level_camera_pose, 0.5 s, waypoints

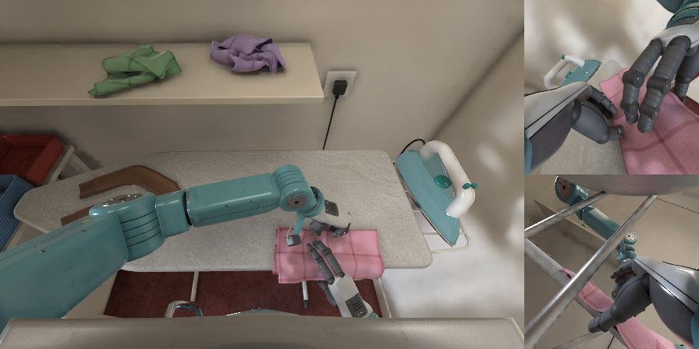R 127 569 149, -39 50 77, -23 -87 44, 88, tips 15 -5 125, 21 98 125, 4 98 125. L 161 567 225, 1 100 0, -100 1 -5, 24, tips 15 -29 123, 21 -68 125, 4 -68 125. Base. Head 0 54. Camera 1463, 0 81 58, 100 0 0
R532642287461550577477413544088t500500500i500500500m500500500 L540642306501600500400501495024t500500500i500500500m500500500 B500500500 E500500

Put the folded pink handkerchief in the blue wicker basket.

R532638287461550577477413544088 L540642306501600500400501495025t500501500i500499500m500501500
